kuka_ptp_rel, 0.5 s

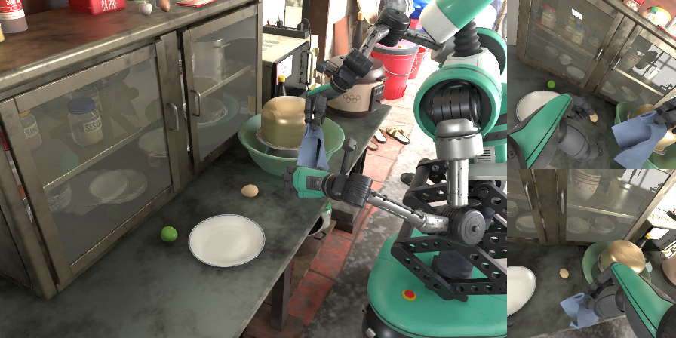R joints 128 -17 -93 80 77 -91 134, 458 246 287, 4 33 -94, 86 -49 -13, 1, tips 14 36 125, 21 51 126, 4 51 127, -12 47 122, -28 49 109. L joints -3 14 57 125 88 -80 24, 409 390 221, 38 -82 -43, -90 -43 1, 54, tips 15 -12 124, 21 -81 125, 4 -81 125, -12 -82 122, -27 -83 109. Torso joints 110. Camera 68 1288 841, 41 -73 -54, -87 -49 0

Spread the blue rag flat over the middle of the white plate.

R: GRIP(0.0)
L: GRIP(54.1)
